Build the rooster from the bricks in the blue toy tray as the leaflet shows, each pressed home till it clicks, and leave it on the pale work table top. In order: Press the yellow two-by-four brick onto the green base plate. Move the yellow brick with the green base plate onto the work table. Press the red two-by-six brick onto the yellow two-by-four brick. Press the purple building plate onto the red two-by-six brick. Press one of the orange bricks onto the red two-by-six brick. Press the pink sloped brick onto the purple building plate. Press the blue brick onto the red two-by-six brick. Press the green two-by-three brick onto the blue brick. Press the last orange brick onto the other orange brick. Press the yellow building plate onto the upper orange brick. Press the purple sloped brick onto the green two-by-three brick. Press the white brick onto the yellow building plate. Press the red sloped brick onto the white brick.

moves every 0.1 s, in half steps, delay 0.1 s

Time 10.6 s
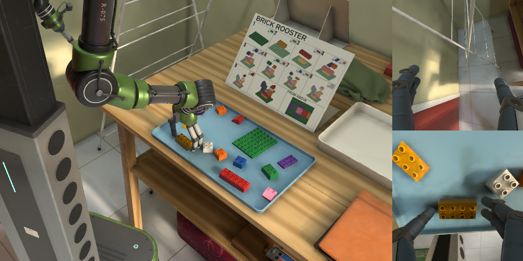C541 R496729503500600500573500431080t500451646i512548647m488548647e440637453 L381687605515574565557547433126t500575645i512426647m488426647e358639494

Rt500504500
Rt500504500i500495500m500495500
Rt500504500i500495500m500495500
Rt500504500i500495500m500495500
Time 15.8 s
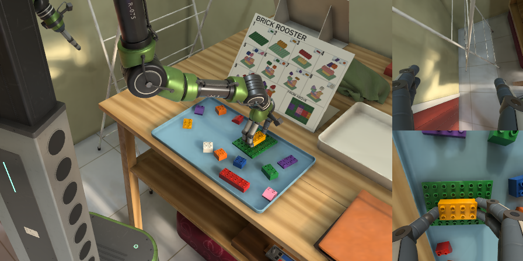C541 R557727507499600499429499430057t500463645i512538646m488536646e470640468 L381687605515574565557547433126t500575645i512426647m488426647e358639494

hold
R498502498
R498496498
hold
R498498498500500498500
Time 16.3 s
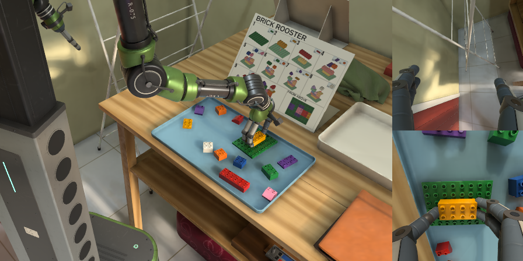C541 R557727507499600499429498430057t500463645i512538646m488536646e469640468 L381687605515574565557547433126t500575645i512426647m488426647e358640494

R498498498
R498500498
R498504498
R498506498
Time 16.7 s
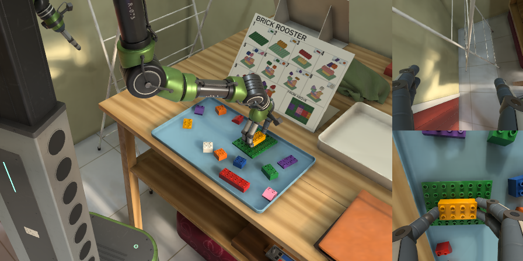C541 R557727507500600499429499430057t500463645i512538646m488536646e469640468 L381687605515574565557547433126t500575645i512426647m488426647e358639494

hold
hold
hold
R498516498504500497500
R498526498505500495500t500529493
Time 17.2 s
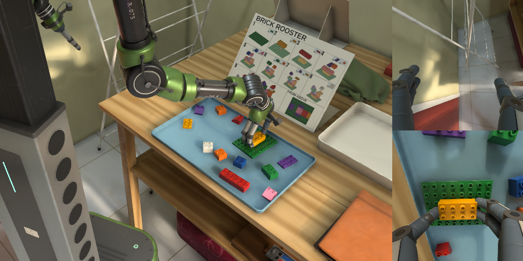C541 R557727507500600499429499430057t500463645i512538646m488536646e469640468 L381687605515574565557547433126t500575645i512426647m488426647e358639494

R498530498
R498530498
R498532498t500529492m500475495
R498530498
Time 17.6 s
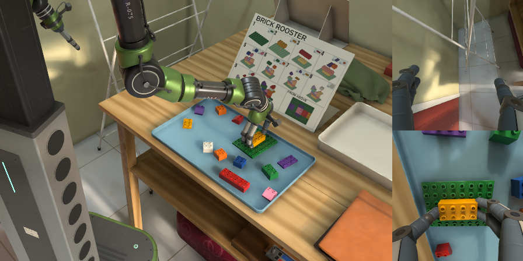C541 R557728507502600500429502430057t500463644i512538646m488537646e469640468 L380687605515574565558547433126t500575645i512426647m488426647e358639494

R498518498
R498508498
R498506498
hold
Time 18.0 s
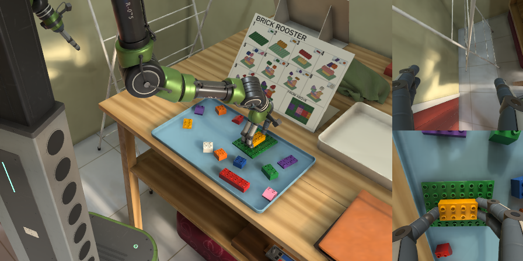C541 R557728507502600500429501430057t500463644i512539646m488537646e469640467 L381687605515574565558547433126t500575645i512426647m488426647e358640494

R498506498
hold
hold
R500518498498500500500
R500528500
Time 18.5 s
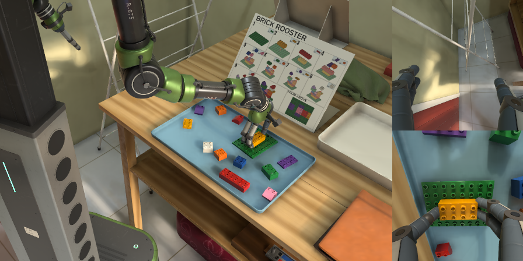C541 R557728507502600500429502430057t500463644i512539646m488537646e469640467 L381687605515574565557547433126t500575645i512426647m488426647e358640494

R500532500
R500536498
hold
R498534498
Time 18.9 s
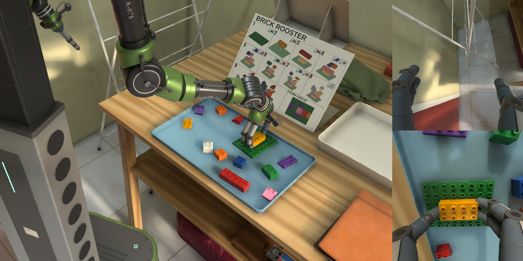C541 R557728507502600499429500430057t500464644i512539646m488538645e470639468 L380687605515574565558547433126t500575645i512426647m488426647e358639494

R498520498
R498508498
R498504498
hold
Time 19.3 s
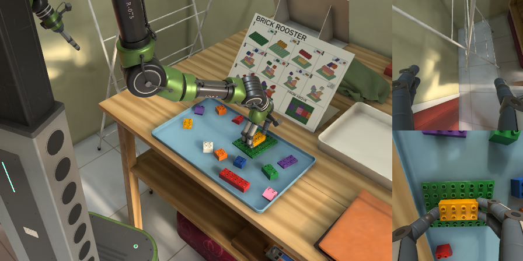C541 R557728507501600499429500430057t500464644i512539646m488538646e469640468 L381687605515574565557547433126t500575645i512426647m488426647e358640494

hold
hold
hold
R500502498t500515498i500487499m500487499
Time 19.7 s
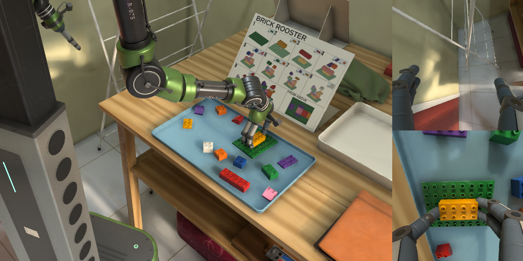C541 R557728507501600499429500430057t500464644i512539646m488538646e469640468 L381687605515574565557547433126t500575645i512426647m488426647e358640494

R500498498t500501500i500500501m500500501
Rt500499500i500501500m500501500
R498496498t500498500i500502500m500502500
R498492498t500497500i500503500m500503500
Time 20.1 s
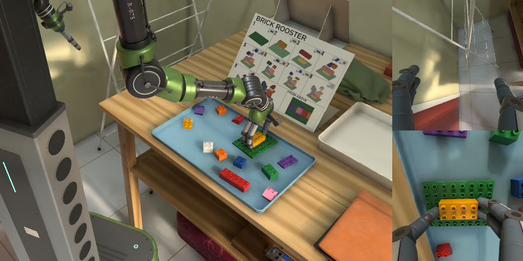C541 R557728507501600499429500430062t500462644i512541646m488540646e469640467 L381687605515574565557547433126t500575645i512426647m488426647e358640494

R498482498t500491500i500508500m500508500
R500466498t500487500i500510500m500510500
R500454498t500490501i500506500m500507500
R500462498t500495501i500502500
